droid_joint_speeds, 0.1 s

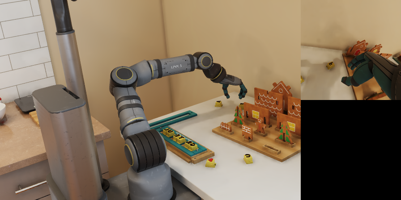R joints 95 -56 91 93 49 45 41, 560 189 87, 23 24 -94, 78 -63 3, 33, tips 12 16 104, 18 61 105, 3 62 105. Torso joints 446. Base. Camera -356 -877 618, 43 83 -35, 86 -49 -12

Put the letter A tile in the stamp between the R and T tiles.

[0.09, -0.34, -0.04, -0.45, -0.06, 0.35, 0.67, 0.60, 0.000, 0.000, 0.000, 0.000, 0.000, 0.000, 0.000, 0.000, 0.000, 0.000, 0.000, 0.000, 0.00]
